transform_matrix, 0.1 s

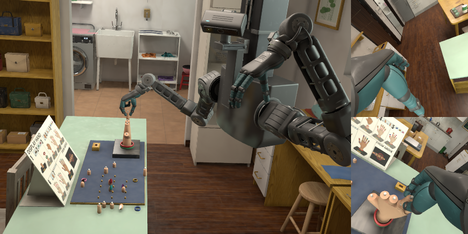R 290 -680 234, 5 6 -100, 93 -37 2, 11, tips 15 33 124, 23 59 126, 7 59 125, -10 42 61. L 338 408 672, 0 0 -100, -100 0 0, 96, tips 15 12 123, 21 -106 124, 4 -106 125, -13 -107 122. Base. Camera 980 1189 980, -44 -83 -35, -89 45 7
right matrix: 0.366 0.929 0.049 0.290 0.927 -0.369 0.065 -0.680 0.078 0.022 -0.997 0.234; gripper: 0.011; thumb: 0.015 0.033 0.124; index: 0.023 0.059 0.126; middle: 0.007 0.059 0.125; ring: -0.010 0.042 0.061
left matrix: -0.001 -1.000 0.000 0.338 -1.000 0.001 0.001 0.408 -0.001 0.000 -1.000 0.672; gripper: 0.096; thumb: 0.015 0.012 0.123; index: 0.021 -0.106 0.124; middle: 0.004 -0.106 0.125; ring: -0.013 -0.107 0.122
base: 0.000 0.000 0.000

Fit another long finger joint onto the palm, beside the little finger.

right matrix: 0.366 0.929 0.048 0.290 0.927 -0.369 0.064 -0.679 0.078 0.021 -0.997 0.229; gripper: 0.000; thumb: 0.016 0.037 0.123; index: 0.023 0.056 0.124; middle: 0.006 0.057 0.124
